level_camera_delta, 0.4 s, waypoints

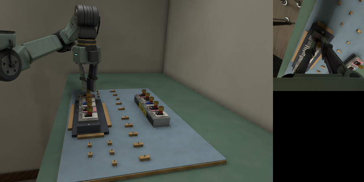R -171 204 686, -1 100 0, 69 0 72, 15. Base. Camera 292, 1 29 96, 100 -5 0

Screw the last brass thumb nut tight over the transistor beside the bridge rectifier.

R501500501500500500510 B500500500
